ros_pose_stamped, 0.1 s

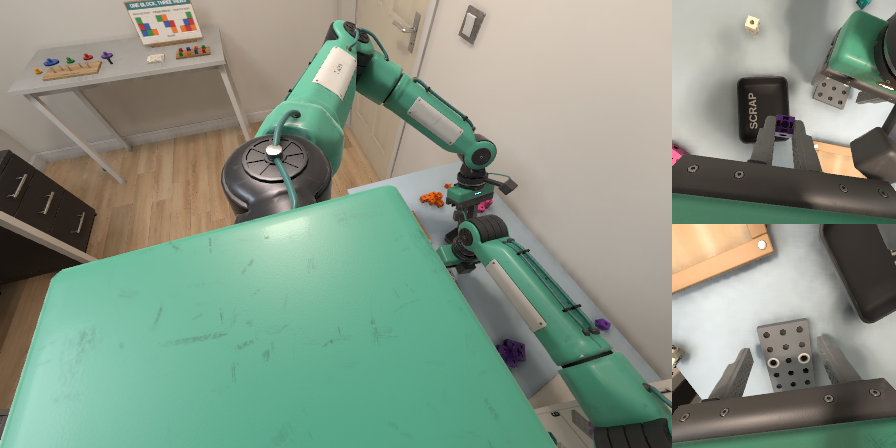R 461 224 816, 0 1 -100, 99 -16 0, 74. L 547 307 893, 2 -45 -89, -100 -4 -1, 19. Base. Head 72 57. Camera 78 70 1477, 17 51 -84, 95 -32 0
right_pose: {position: {x: 0.4612, y: 0.2243, z: 0.8162}, orientation: {x: -0.763, y: -0.647, z: -0.004, w: 0.003}}
right_gripper: {position: 0.0742}
left_pose: {position: {x: 0.5467, y: 0.3071, z: 0.8928}, orientation: {x: 0.700, y: -0.674, z: 0.170, w: 0.160}}
left_gripper: {position: 0.0191}
base: {forward: 0.0000, left: 0.0000, turn_left: 0.000}
head: {pan: 1.249, tilt: 0.999}

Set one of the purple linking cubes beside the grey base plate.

right_pose: {position: {x: 0.4433, y: 0.2127, z: 0.8261}, orientation: {x: -0.754, y: -0.657, z: -0.003, w: 0.003}}
right_gripper: {position: 0.0342}
left_pose: {position: {x: 0.5465, y: 0.3072, z: 0.8931}, orientation: {x: 0.700, y: -0.674, z: 0.170, w: 0.160}}
left_gripper: {position: 0.0000}
base: {forward: 0.0001, left: 0.0001, turn_left: 0.000}
head: {pan: 1.248, tilt: 0.998}
